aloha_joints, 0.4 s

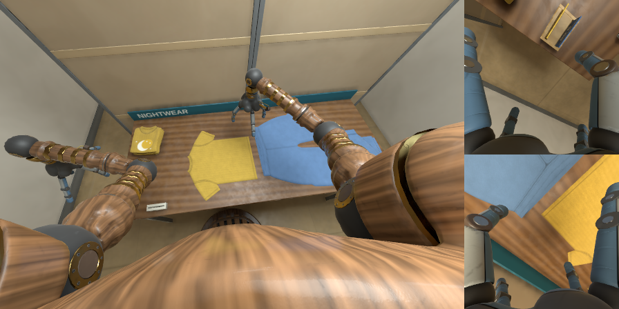R joints 41 52 -77 87 51 -98 -52, 723 -216 199, 0 0 -100, 0 100 0, 174, tips 0 -98 181, 143 0 161, 0 95 182, -143 0 161. L joints 7 38 62 92 -35 -108 2, 498 697 195, 0 1 -100, -23 -97 -1, 174, tips 0 98 181, 144 0 159, 0 -95 182, -144 0 159. Torso joints 545. Base. Camera 100 -9 969, 44 -7 -89, -16 -99 0
[0.114, 0.670, 1.088, 1.598, -0.617, -1.877, 0.028, 0.89, 0.000, 0.098, 0.181, 0.144, 0.000, 0.159, 0.000, -0.095, 0.182, -0.144, 0.000, 0.159, 0.722, 0.903, -1.349, 1.517, 0.882, -1.710, -0.902, 0.89, 0.000, -0.098, 0.181, 0.143, 0.000, 0.161, 0.000, 0.095, 0.182, -0.143, 0.000, 0.161, 0.545, 0.000, 0.000, 0.000]

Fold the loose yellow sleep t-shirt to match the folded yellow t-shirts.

[-0.041, 0.599, 1.084, 1.692, -0.556, -1.942, -0.076, 0.86, 0.000, 0.091, 0.179, 0.146, 0.000, 0.157, 0.000, -0.092, 0.179, -0.146, 0.000, 0.157, 0.725, 0.893, -1.357, 1.516, 0.873, -1.700, -0.903, 0.86, 0.000, -0.092, 0.179, 0.146, 0.000, 0.157, 0.000, 0.092, 0.179, -0.146, 0.000, 0.157, 0.545, 0.000, 0.000, 0.000]
